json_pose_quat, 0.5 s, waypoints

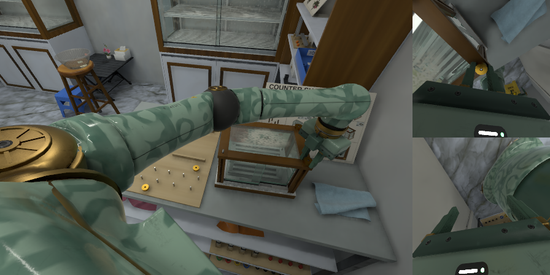R -9 -254 641, 1 0 -100, -32 95 -1, 110. L 557 76 1069, 0 1 -100, -34 -94 -1, 26. Base. Camera 87 56 1517, 51 49 -71, 69 -72 0
{"right": {"position": [-0.009, -0.254, 0.641], "rotation": [0.005, -0.163, 0.987, -0.002], "gripper": 0.110}, "left": {"position": [0.557, 0.076, 1.069], "rotation": [0.004, -0.985, 0.173, 0.000], "gripper": 0.026}, "base": [0.000, 0.000, 0.000]}

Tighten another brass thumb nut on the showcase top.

{"left": {"position": [0.557, 0.076, 1.068], "rotation": [0.005, -0.984, 0.179, 0.001], "gripper": 0.042}}
